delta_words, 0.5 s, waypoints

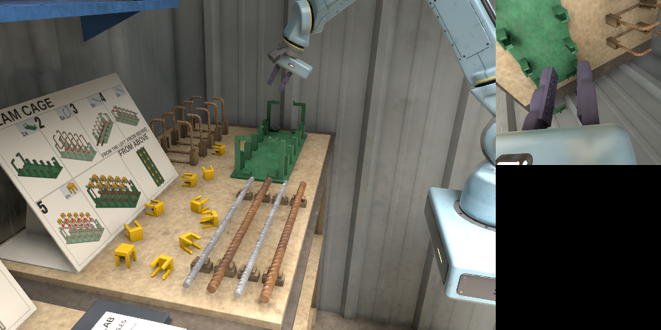R 71 233 1150, -43 89 13, -86 -45 23, 23. Base. Camera 468, 0 39 92, 100 0 0

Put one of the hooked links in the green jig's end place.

R left 76 down 45 away 122 tipnear 20 cw 38 tipleft 20 B500500500
